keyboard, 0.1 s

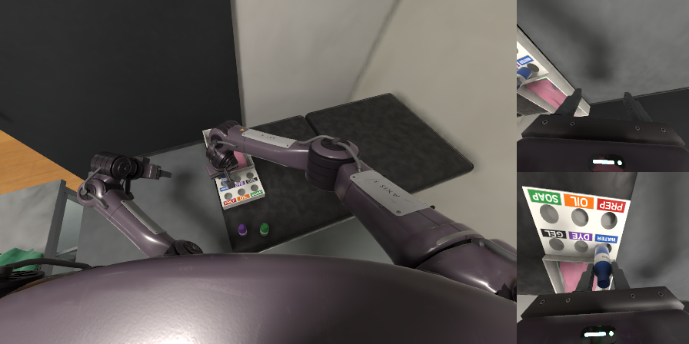R -143 657 392, -12 97 23, -86 1 -51, 31. L -383 604 361, 4 91 42, -100 0 10, 78. Base. Camera 778, 0 85 52, 100 0 0

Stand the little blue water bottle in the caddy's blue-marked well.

R> a3 f2 x2
